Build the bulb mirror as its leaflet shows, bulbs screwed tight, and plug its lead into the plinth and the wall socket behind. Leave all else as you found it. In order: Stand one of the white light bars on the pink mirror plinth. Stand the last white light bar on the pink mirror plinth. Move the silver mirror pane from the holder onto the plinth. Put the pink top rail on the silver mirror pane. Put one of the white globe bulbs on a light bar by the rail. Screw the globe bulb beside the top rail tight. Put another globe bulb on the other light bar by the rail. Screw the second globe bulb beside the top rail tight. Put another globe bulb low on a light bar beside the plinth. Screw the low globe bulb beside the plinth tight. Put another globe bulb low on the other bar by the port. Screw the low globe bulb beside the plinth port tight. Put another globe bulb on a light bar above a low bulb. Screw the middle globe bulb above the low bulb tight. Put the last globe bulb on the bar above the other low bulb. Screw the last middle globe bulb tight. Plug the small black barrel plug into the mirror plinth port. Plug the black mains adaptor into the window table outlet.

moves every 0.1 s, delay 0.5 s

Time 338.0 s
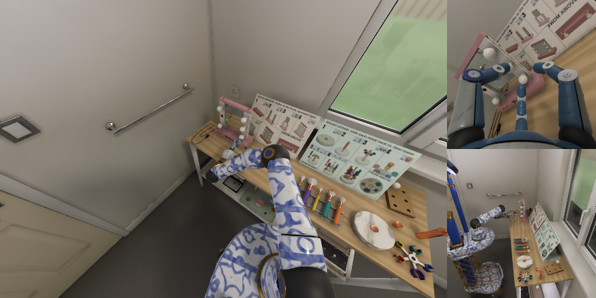C550 R525659393562501579519597484046t500470646i527516647m473516646e544604328 E522550

B504455500
B504448500
B504442500
B505438500
B505437500
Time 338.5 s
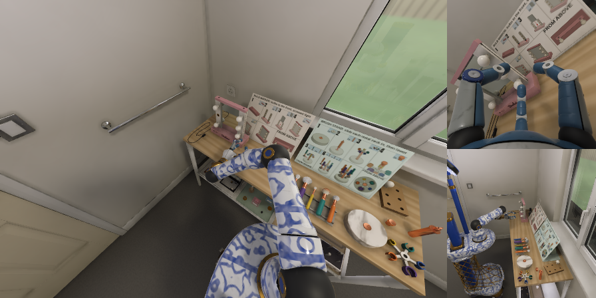C550 R525659393562501579519597484046t500470646i527516647m473516646e544604328 E522550

B505436500
B505438500
B505442500
B505446500
B504453500
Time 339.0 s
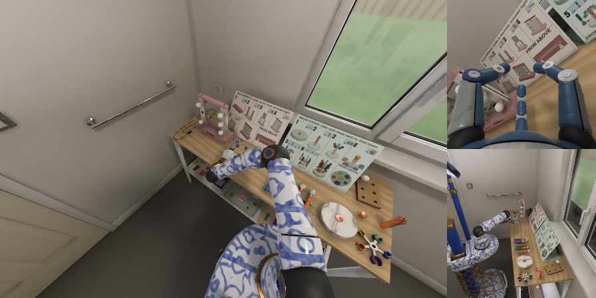C550 R525659393562501579519597484046t500470646i527516647m473516646e541604329 E522550

B503461500
B502469500
B502480500
B501490500
hold
